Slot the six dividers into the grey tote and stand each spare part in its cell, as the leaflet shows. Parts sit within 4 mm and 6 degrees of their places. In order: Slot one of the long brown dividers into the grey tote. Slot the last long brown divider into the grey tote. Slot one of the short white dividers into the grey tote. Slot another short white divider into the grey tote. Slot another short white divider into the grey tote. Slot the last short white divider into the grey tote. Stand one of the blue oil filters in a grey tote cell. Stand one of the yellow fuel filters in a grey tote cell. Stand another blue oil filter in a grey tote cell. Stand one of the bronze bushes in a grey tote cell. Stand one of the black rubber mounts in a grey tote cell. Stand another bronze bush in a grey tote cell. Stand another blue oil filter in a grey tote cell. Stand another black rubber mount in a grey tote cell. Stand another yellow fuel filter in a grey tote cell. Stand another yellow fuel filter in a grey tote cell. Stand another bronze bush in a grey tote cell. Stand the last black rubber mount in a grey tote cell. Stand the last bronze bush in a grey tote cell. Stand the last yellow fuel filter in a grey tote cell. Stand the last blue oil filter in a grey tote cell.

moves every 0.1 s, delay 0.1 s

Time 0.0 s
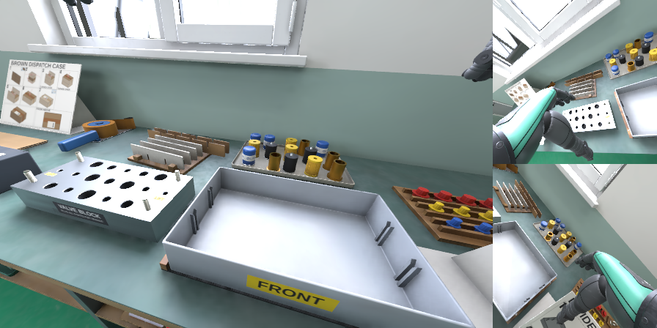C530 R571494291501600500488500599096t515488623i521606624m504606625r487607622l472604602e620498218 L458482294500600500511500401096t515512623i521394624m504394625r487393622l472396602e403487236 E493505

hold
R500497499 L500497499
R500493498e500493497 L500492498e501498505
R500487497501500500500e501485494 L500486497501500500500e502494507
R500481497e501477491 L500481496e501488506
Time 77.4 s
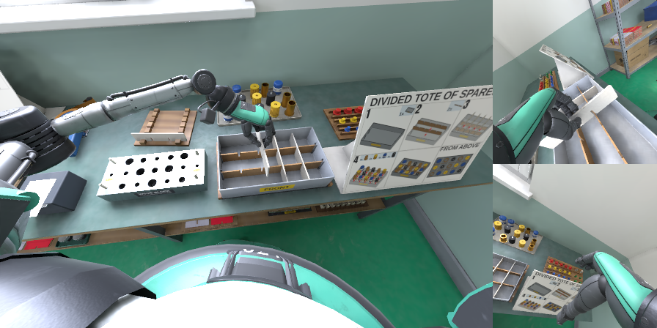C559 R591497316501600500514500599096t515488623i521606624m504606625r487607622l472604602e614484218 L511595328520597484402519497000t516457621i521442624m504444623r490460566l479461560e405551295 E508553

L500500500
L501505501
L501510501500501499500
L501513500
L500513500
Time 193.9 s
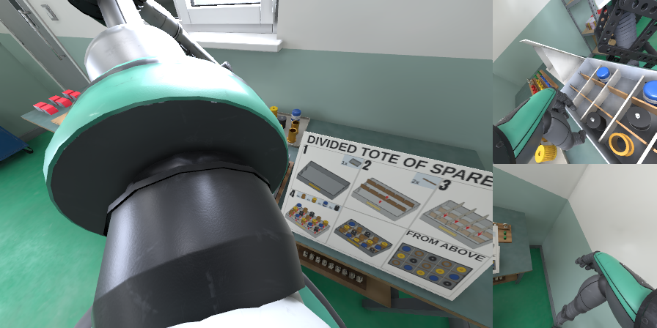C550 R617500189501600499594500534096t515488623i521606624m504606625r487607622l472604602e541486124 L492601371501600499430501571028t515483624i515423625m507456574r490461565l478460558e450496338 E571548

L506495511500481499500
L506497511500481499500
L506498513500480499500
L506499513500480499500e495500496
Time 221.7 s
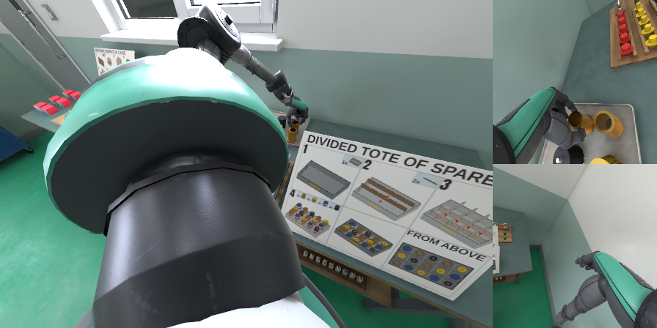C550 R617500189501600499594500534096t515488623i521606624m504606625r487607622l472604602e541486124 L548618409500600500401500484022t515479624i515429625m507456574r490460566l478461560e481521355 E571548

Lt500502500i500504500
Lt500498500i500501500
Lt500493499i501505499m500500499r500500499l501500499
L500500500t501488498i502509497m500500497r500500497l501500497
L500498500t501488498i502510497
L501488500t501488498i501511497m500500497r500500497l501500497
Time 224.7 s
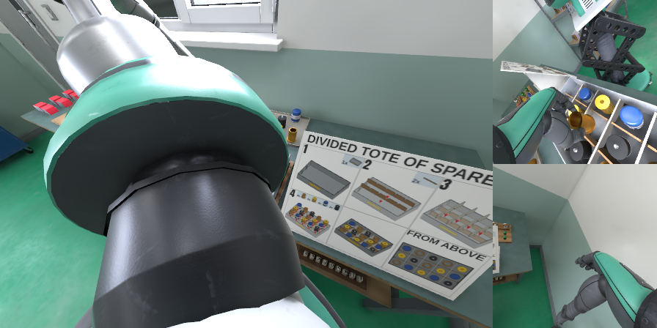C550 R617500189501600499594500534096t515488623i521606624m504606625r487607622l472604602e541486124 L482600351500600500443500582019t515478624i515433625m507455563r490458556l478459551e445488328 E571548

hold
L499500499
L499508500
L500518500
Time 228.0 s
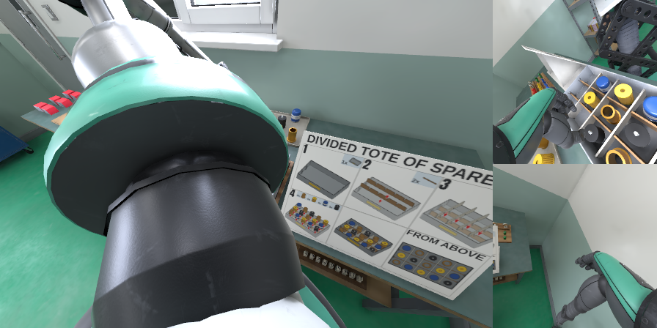C550 R617500189501600499594500534096t515488623i521606624m504606625r487607622l472604602e541486124 L492598366502600497428503570024t515480624i515426625m507457574r490460566l479461559e448492334 E571548

L535498546499481497500
L535498546499481497500
L534499546499480497500
L535499546500480496500
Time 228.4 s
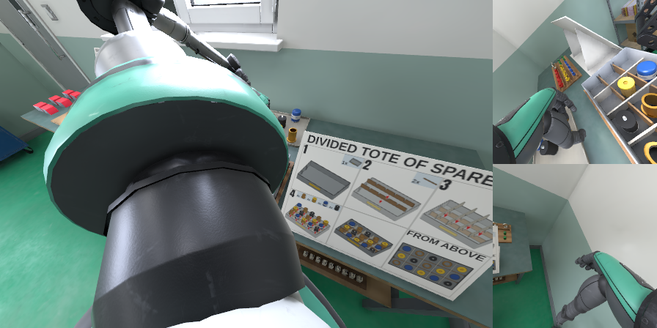C550 R617500189501600499594500534096t515488623i521606624m504606625r487607622l472604602e541486124 L507598384507600495413508549024t515480624i515426625m507457574r490460566l479461559e452501342 E571548

L535498547500481496500
L535498547500481496500
L534499546500481497500
L535501545501482497500
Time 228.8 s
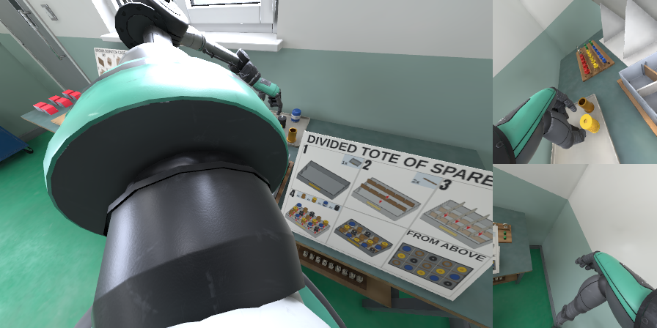C550 R617500189501600499594500534096t515488623i521606624m504606625r487607622l472604602e541486124 L521597403512599496404513523024t515480624i515426625m507457574r490460566l479461559e457512348 E571548

L534505544501483497500
L526512535501485497500
L514520522501488497500
L506518510501492498500
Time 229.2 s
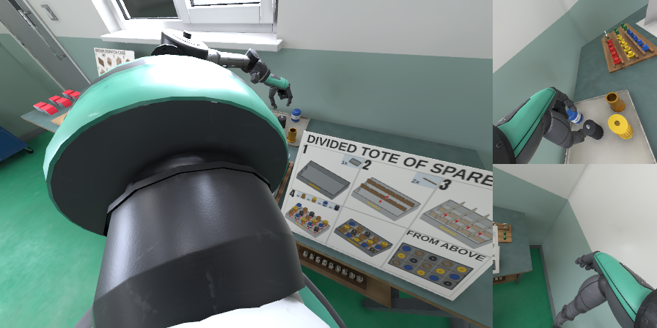C550 R617500189501600499594500534096t515488623i521606624m504606625r487607622l472604602e541486123 L532600418516599499401516502024t515480624i515426625m507457574r490460566l479461559e463529353 E571548

L502510503
hold
hold
L501500500501500500500
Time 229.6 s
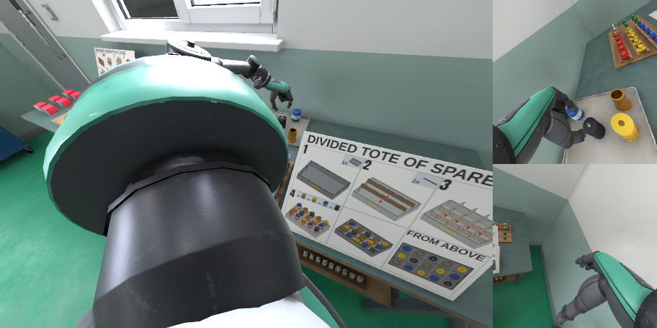C550 R617500189501600499594500534096t515488623i521606624m504606625r487607622l472604602e541486124 L533604420517598500402517497024t515480624i515426625m507457574r490460566l479461559e464533353 E571548

hold
L500500501
hold
hold
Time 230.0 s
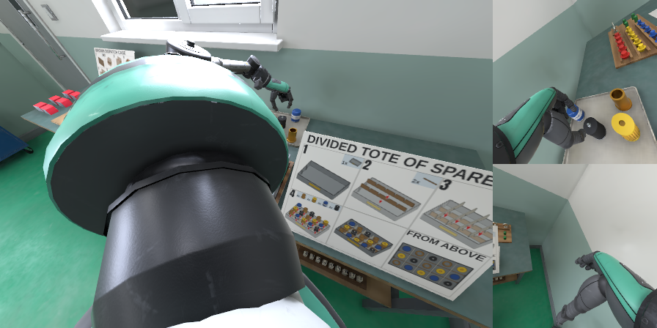C550 R617500189501600499594500534096t515488623i521606624m504606625r487607622l472604602e541486124 L533604420517598501402517497024t515480624i515426625m507457574r490460566l479461559e464533353 E571548

L501507499t500506500i500494500
L501515499t500507500i500493500
L501521499
L501521500
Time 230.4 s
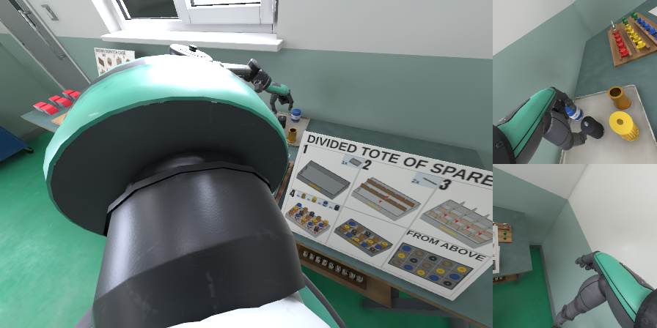C550 R617500189501600499594500534096t515488623i521606624m504606625r487607622l472604602e541486124 L533608420517598501402517497032t515486624i515420625m507457574r490460566l479461559e464535353 E571548

L501520500
L501518500t500501500
L500517500500500500500
L500515500
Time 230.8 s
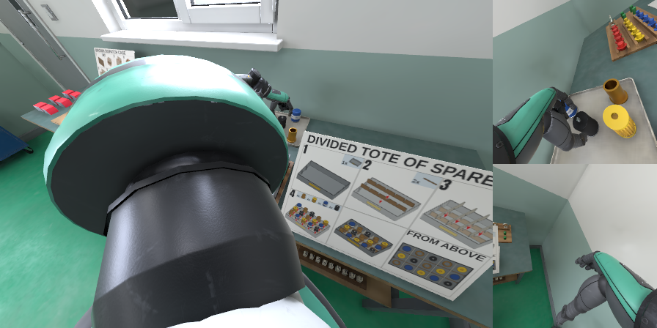C550 R617500189501600499594500534096t515488623i521606624m504606625r487607622l472604602e541486124 L534616420517598501402517497034t515487624i515419625m507457574r490460566l479461559e466542353 E571548

L500509499
hold
hold
L500499500
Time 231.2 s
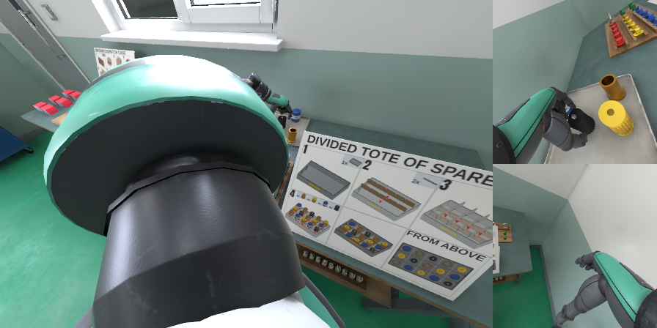C550 R617500189501600499594500534096t515488623i521606624m504606625r487607622l472604602e541486124 L534619419517598501402517497035t515488624i515419625m507457574r490460566l479461559e467545352 E571548

Lt500497500i500503500
Lt500495500i500505500
Li500505500
Lt500496500i500505500
Lt500496500i500505500
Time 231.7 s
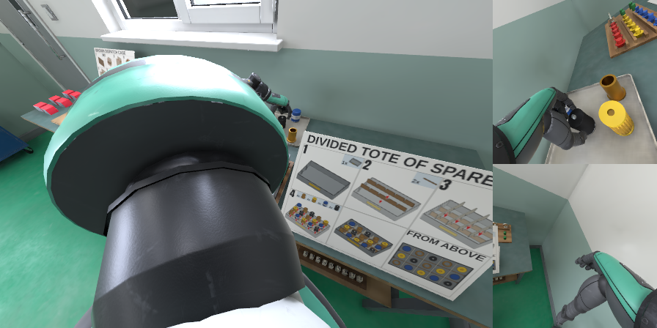C550 R617500189501600499594500534096t515488623i521606624m504606625r487607622l472604602e541486124 L534619419517598501402517497028t515483624i515424625m507457574r490460566l479461559e468545352 E571548

Lt500496500i500504500
Lt500496500i500501500
Lt500501500
Lt501496499i501505499
Lt501492499i501509499m500500497r500500497l500500498
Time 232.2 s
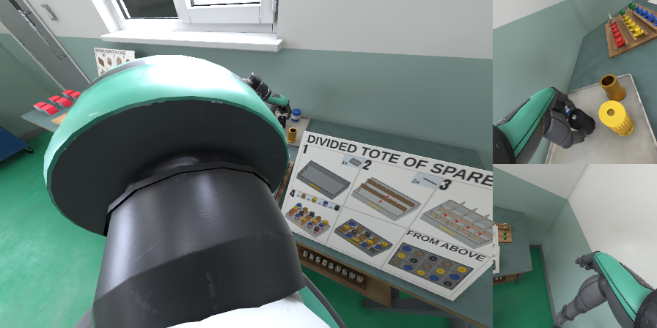C550 R617500189501600499594500534096t515488623i521606624m504606625r487607622l472604602e541486124 L534619419517598501402517497024t515481625i515426625m507457574r490460566l479461559e468545352 E571548

L500498500t501488498i501512498
L500488500m500500497r500500497l501500497
L500476500t500488498i501511498m500500497r500500497
L500460498500501500500m500500497l501499498
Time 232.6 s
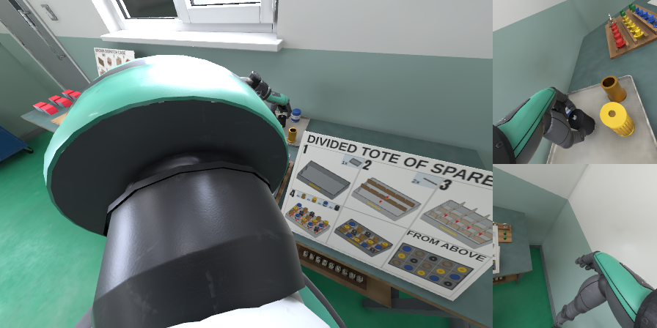C550 R617500189501600499594500534096t515488623i521606624m504606625r487607622l472604602e541486123 L534616419517598501402517497022t515479624i515429625m507457571r490460563l479461557e467544352 E571548

L498452493500502500500m500500497r500500497l500500498
Re500500500 L494455479500507500500t501488498m500500497l500500498e487446497
L490467464499512500500m500500497r500499497l500500498e487447493
L485481453499515500500
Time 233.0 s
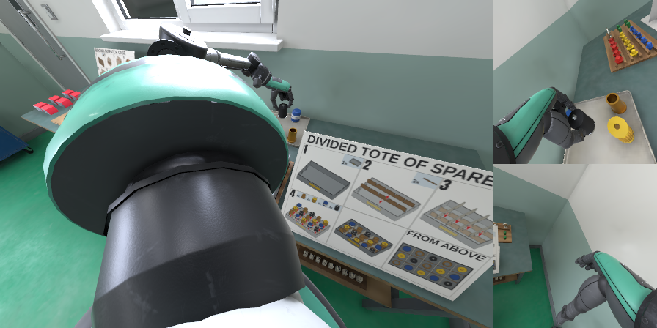C550 R617500189501600499594500534096t515488623i521606624m504606625r487607622l472604602e541486124 L533601416517599501401517502022t515479624i515429625m507457567r490460560l479460554e462527352 E571548

L483492448499516500500m500500497r500499498l500499498
L483498446499517500500
L484499445499518500500m500499498r500499498
L484499445499518500500
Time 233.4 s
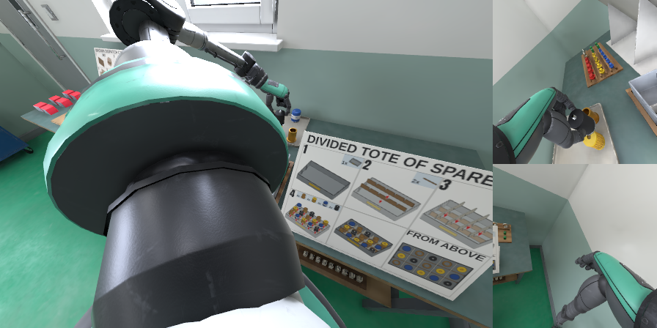C550 R617500189501600499594500534096t515488623i521606624m504606625r487607622l472604602e541486124 L526596394517599497405517525022t515479624i515429625m507457563r490459557l478459552e456510347 E571548

L484498445499519500500m500498499r500499499l500499499
L484498446499519500500
L485498446499519500500
L485498446499519500500r499499499
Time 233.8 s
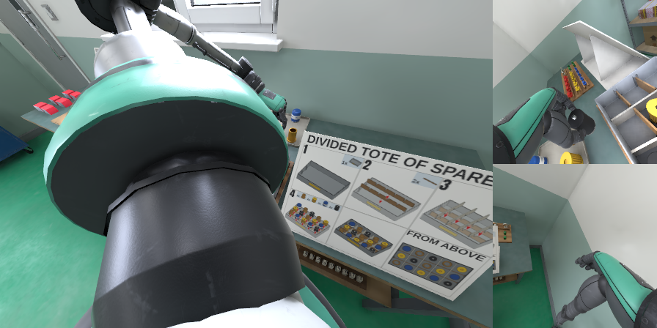C550 R617500189501600499594500534096t515488623i521606624m504606625r487607622l472604602e541486124 L520595371515599492414517548023t515479624i515429625m507455562r490458556l478458551e452501341 E571548

L485498445499519501500
L485499445499519501500
L485499446499519500500
L485498446499518500500
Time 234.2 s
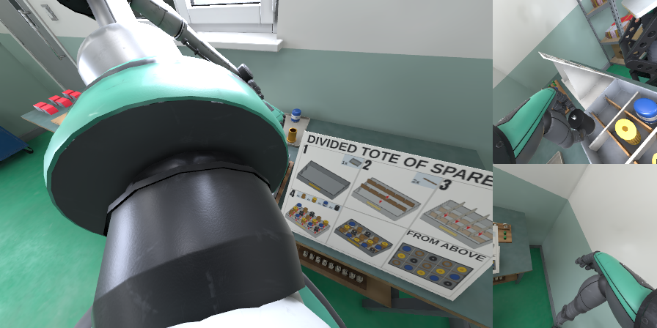C550 R617500189501600499594500534096t515488623i521606624m504606625r487607622l472604602e541486124 L514595349512599489429517568023t515479624i515429625m507454562r489457556l478458551e449493336 E571548

L485498446499517500500
L485502447499517500500
L486508452499516500500
L491515467499513500500
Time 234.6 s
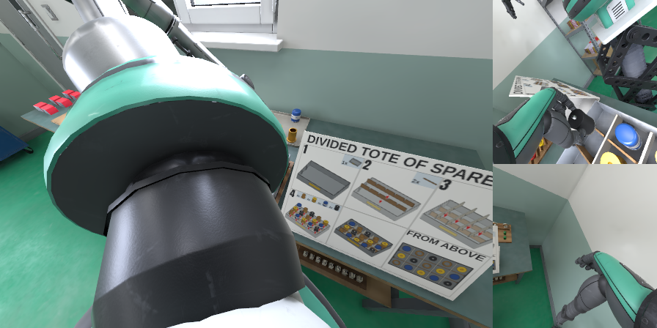C550 R617500189501600499594500534096t515488623i521606624m504606625r487607622l472604602e541486124 L507595328510598486447517583023t515479624i515429625m507454562r489457556l478458551e447488330 E571548

L496518484499509500500
L499513496500505500500
L499506500
hold
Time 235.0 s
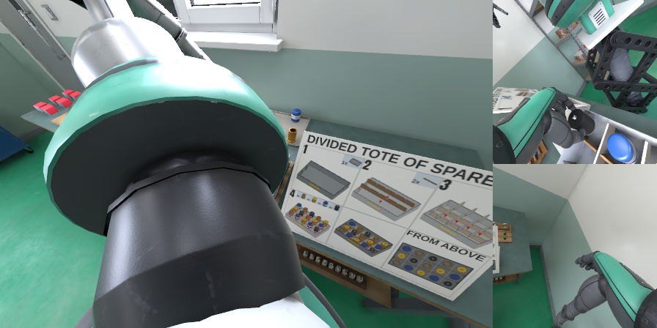C550 R617500189501600499594500534096t515488623i521606624m504606625r487607622l472604602e541486124 L505601321508598484456518588023t515479624i515429625m507454562r489457556l478458551e449490333 E571548

hold
L500508499
L501519499
L501527500
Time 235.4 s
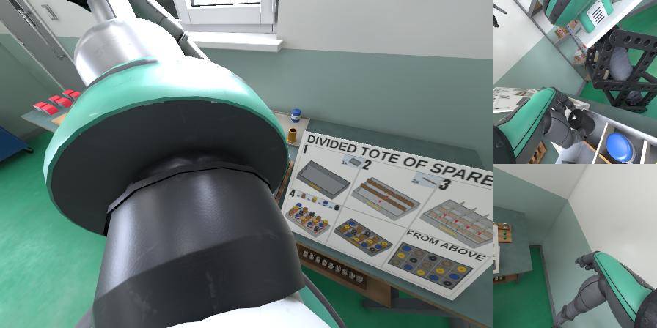C550 R617500189501600499594500534096t515488623i521606624m504606625r487607622l472604602e541486124 L506603321508598484456517588023t515479624i515429625m507454562r489457556l478458551e450491335 E571548

L500529501
L500524500
L500518499
L500512499
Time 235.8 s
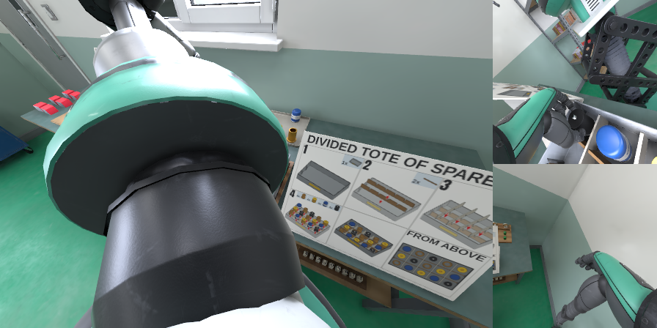C550 R617500189501600499594500534096t515488623i521606624m504606625r487607622l472604602e541486123 L506613321508598484456518588023t515479624i515429625m507454562r489457556l478458551e452499341 E571548

L500509500
hold
hold
hold
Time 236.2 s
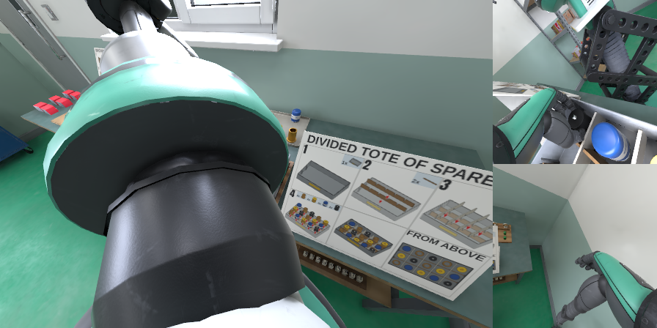C550 R617500189501600499594500534096t515488623i521606624m504606625r487607622l472604602e541486124 L506617321508598484456518588023t515479624i515429625m507454562r489457556l478458551e453503343 E571548

hold
L500500500t501494499i501506499
Lt500501500i500501500
Li500499500
Lt500501500i500498500
Lt500501500i500498500
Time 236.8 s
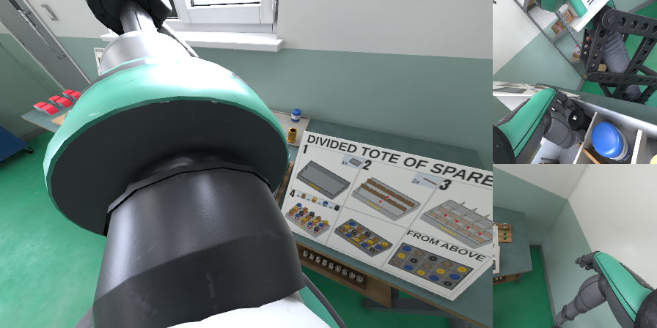C550 R617500189501600499594500534096t515488623i521606624m504606625r487607622l472604602e541486124 L506618321508598484456518588025t515481625i515428625m507454562r489457556l478458551e453503343 E571548

Lt500502500i500497500
Lt500503500
Lt500502500m500501502r500501501l500501501
Lm500501504r500501502l501501502
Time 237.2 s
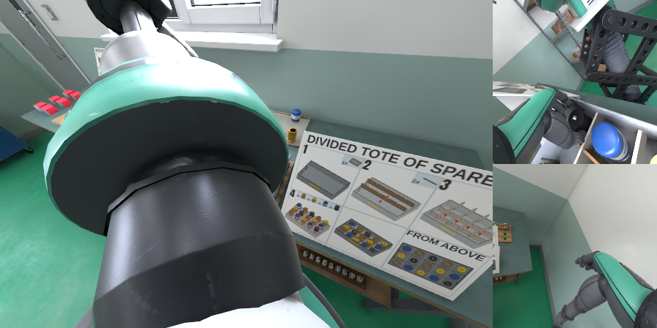C550 R617500189501600499594500534096t515488623i521606624m504606625r487607622l472604602e541486124 L506617321508598484456518588029t515483625i515424625m507455562r489457556l478458551e453503343 E571548

hold
L500494500i500499500r500500502l500500502
L500483500l500500501e494488491
L501469503500499500500r500500501e490479484
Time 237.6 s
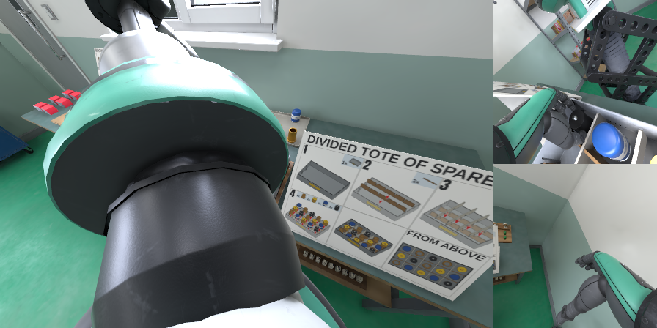C550 R617500189501600499594500534096t515488623i521606624m504606625r487607622l472604602e541486124 L506616321508598484456518588029t515484625i515424625m507455566r490459558l478459553e453502343 E571548

L502458509500497501500m500501504r500501504l501501503
L506460520501493501500m500501505r500501505
L510472535502489501500m500500506l501501503
L515485548502486501500m500500504r500501503l501501503
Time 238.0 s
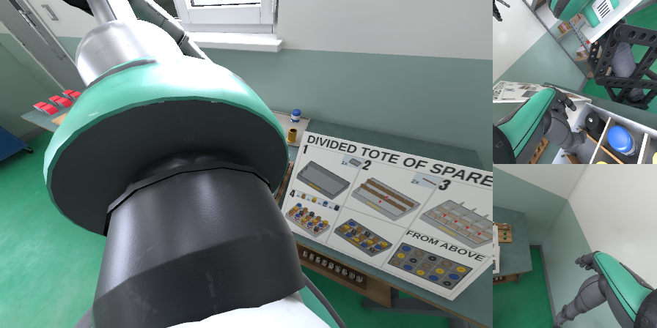C550 R617500189501600499594500534096t515488623i521606624m504606625r487607622l472604602e541486124 L507601327508599486450516585029t515484625i515424625m507457570r490460563l478460556e449492335 E571548

L517494554502484502500r500500502
L519498553502483502500m499500502r500500502l500500502
L521499552503483502500
L523498551503483502500m500500501
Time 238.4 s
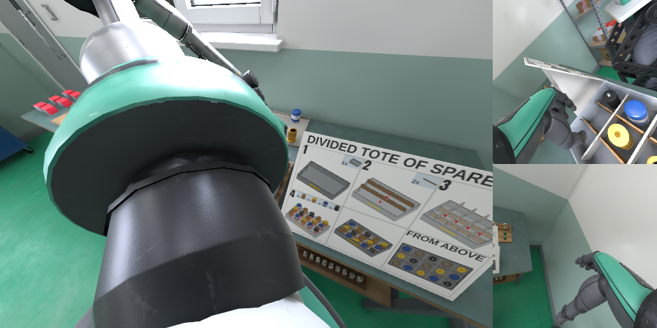C550 R617500189501600499594500534096t515488623i521606624m504606625r487607622l472604602e541486123 L513598345508599490434513574029t515484625i515424625m506456573r490460565l479461559e450493336 E571548

L525498550503483503500
L527498549503483503500
L529499548503483503500
L531499547503484502500
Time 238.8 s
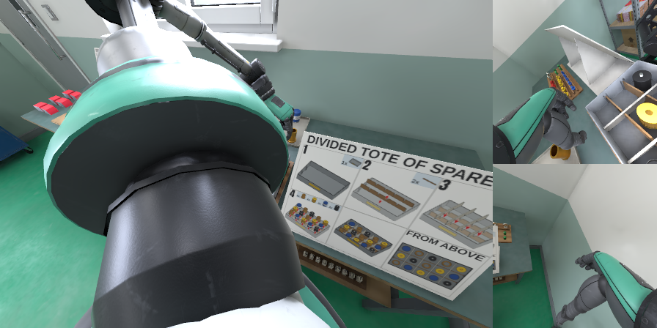C550 R617500189501600499594500534096t515488623i521606624m504606625r487607622l472604602e541487124 L525598368505600495417507555029t515484625i515423625m506456574r490460566l478461559e456498342 E571548

L532499546502484502500
L534501544502484502500
L534506542502485503500
L528513533502487502500e516529513
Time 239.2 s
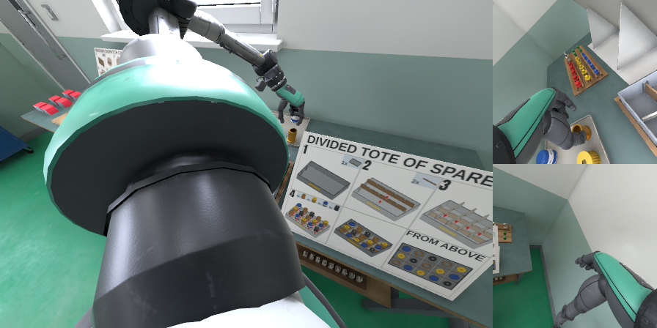C550 R617500189501600499594500534096t515488623i521606624m504606625r487607622l472604602e541487124 L537598387502600498406503535029t515484625i515423625m506456574r490460566l478461559e463506348 E571548

L516519520502490501500e508524508
L506518508502494501500e503515504
L501510502
hold
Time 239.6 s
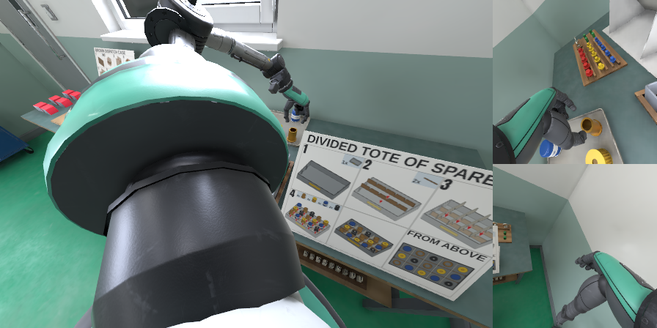C550 R617500189501600499594500534096t515488623i521606624m504606625r487607622l472604602e541486123 L543604394499600499403500524029t515484625i515423625m506456574r490460566l478461559e468515352 E571548

hold
hold
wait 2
L501500500
hold
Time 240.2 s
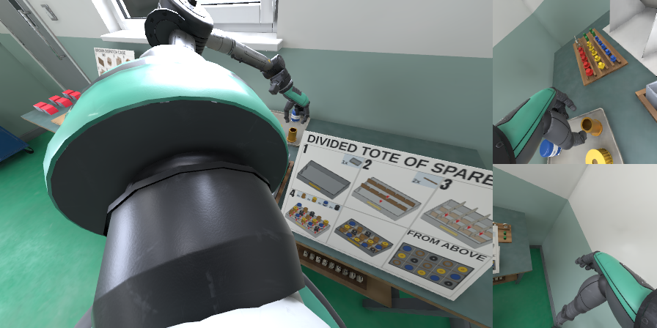C550 R617500189501600499594500534096t515488623i521606624m504606625r487607622l472604602e541486124 L543604394499600500403500524029t515484625i515423625m506456574r490460566l478461559e468515352 E571548

hold
L500500500
hold
L500502500t500501500i500498500
L499509500500499499500
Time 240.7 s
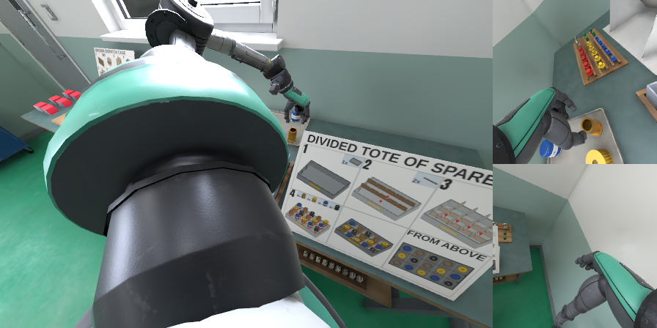C550 R617500189501600499594500534096t515488623i521606624m504606625r487607622l472604602e541486124 L543604394499600500403500524029t515484625i515423625m506456574r490460566l478461559e468515352 E571548

L499517501
L500523502500500499500t500501500
L500524501
L500522501
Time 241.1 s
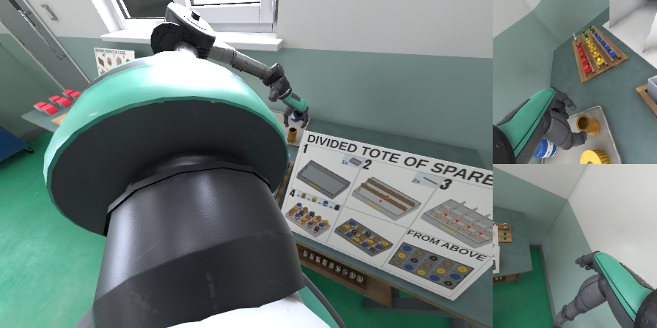C550 R617500189501600499594500534096t515488623i521606624m504606625r487607622l472604602e541486124 L543611394501600500403501523031t515485625i515422625m506456574r490460566l478461559e468520353 E571548

L501518500
L500511500e501509502
Le501500500
hold
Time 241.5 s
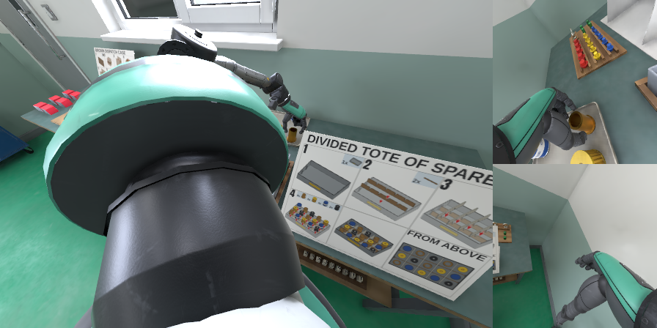C550 R617500189501600499594500534096t515488623i521606624m504606625r487607622l472604602e541486124 L542618394500600499403501523031t515485625i515422625m506456574r490460566l478461559e467528354 E571548

hold
Lt500497500i500503500
Lt500494500i500505500
Li500505500
Lt500495500i500505500
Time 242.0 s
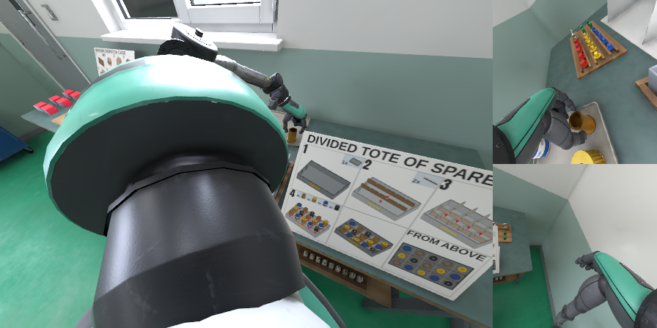C550 R617500189501600499594500534096t515488623i521606624m504606625r487607622l472604602e541486124 L543618395501600500403501523027t515483625i515424625m506456574r490460566l478461559e468528354 E571548

Lt500501500i500505500
Lt500501500i500505500
Li500505500
Li500505500
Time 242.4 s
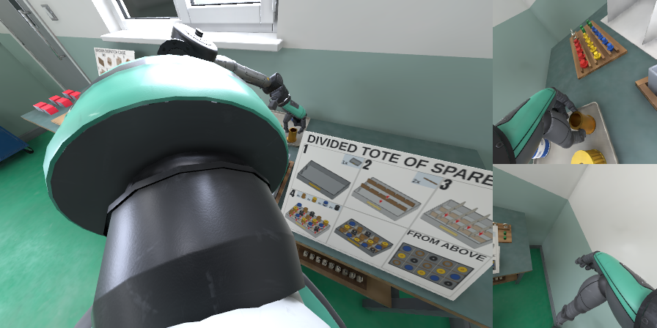C550 R617500189501600499594500534096t515488623i521606624m504606625r487607622l472604602e541486124 L543618395501600500403501523023t515481625i515430625m506456574r490460566l478461559e468528354 E571548

Li500505500
Lt500497500i500502500
Lt501493499i501505499m500500499r500500499
Lt501488498i501509497m500500497r500500497l501500497
L500498500t501487498i502511497
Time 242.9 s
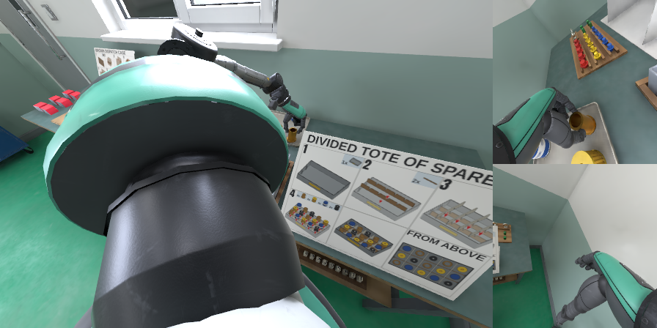C550 R617500189501600499594500534096t515488623i521606624m504606625r487607622l472604602e541486124 L543618395501600500403501523020t515480625i515434626m507456574r490460565l478461559e468528354 E571548

L500488500m500500497r500500497
L500474499t501487498i502512497m500500497r500500497l501499498
L497457497500502500500m500500497l501499498
L490448492500504501500m500500497r500500497l500500498
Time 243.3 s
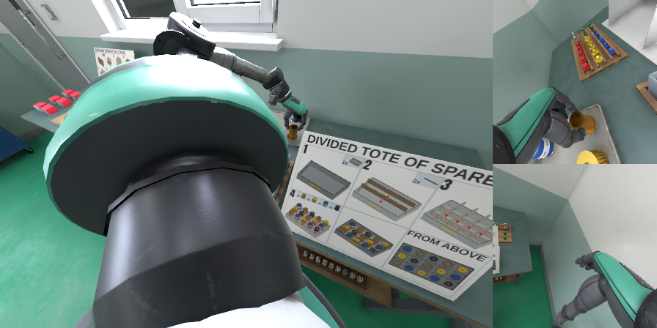C550 R617500189501600499594500534096t515488623i521606624m504606625r487607622l472604602e541486123 L543611394501600500403501523019t515479625i516434625m507456570r490460561l479460556e467524353 E571548

L478456481500509501500m500500497r500499497l500500498
L466471470500514500500
L458486462499518500500m500500497r500499497l500499498
L455492460499519501500
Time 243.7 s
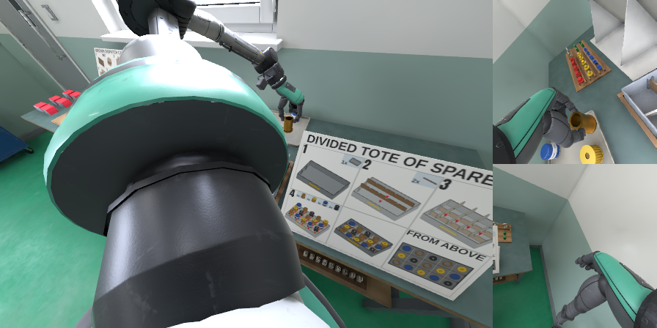C550 R617500189501600499594500534096t515488623i521606624m504606625r487607622l472604602e541486124 L533596386501600501407501537019t515479625i516434626m507456566r490459558l479460553e463506348 E571548

L455496459499520501500m500500497r500499498l500499498
L456497459499520501500
L457499459499520501500
L460502461499518501500m500499499r500498499l500499499
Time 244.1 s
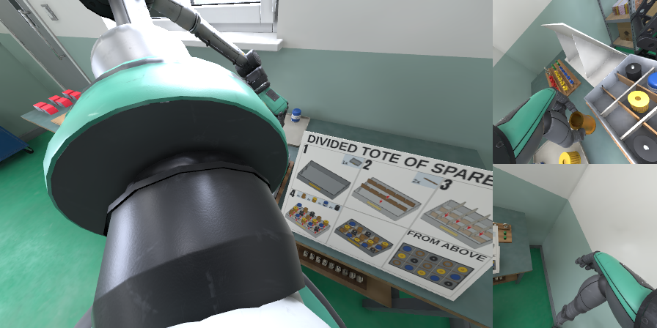C550 R617500189501600499594500534096t515488623i521606624m504606625r487607622l472604602e541486124 L515594369501600500421500561019t515479625i516434626m507456563r490458556l478459551e454496340 E571548

L472510472500515501500
L485517485500511501500
L494514495499506501500
L498506499
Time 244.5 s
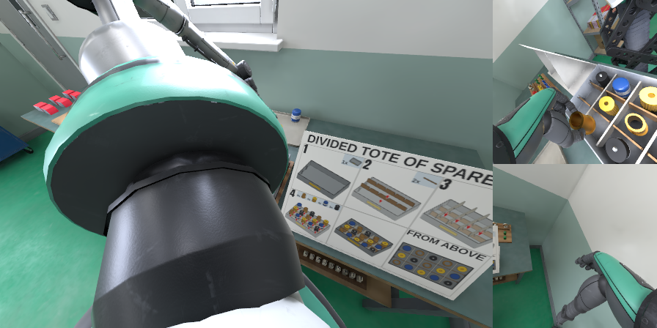C550 R617500189501600499594500534096t515488623i521606624m504606625r487607622l472604602e541486124 L506599360501600501433500574019t515479625i516434626m507455563r490457555l478458550e451492336 E571548

hold
hold
hold
hold
